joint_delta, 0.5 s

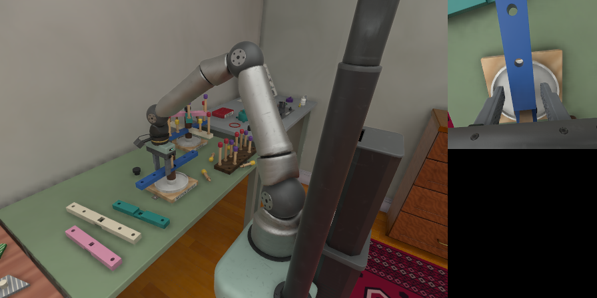R joints 30 28 36 108 -21 50 -73, 523 -12 109, 0 1 -100, 100 -2 0, 49. Torso joints 464. Base. Camera -98 526 618, 48 -75 -46, -83 -55 4

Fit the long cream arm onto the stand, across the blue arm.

R414469477445546566709500 B500500500
